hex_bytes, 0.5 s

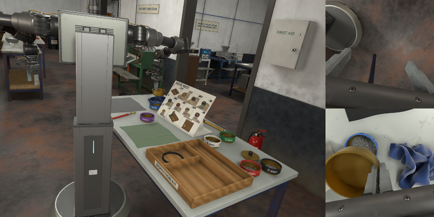R 0 501 1858, 0 100 1, -52 -1 85, 3. L -823 451 1512, 1 100 0, -73 1 68, 110. Base. Camera 654, 4 34 94, 99 -12 0

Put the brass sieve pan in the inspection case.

B9F44677A7FE7FB9D4FF9800800800800800800000800800800
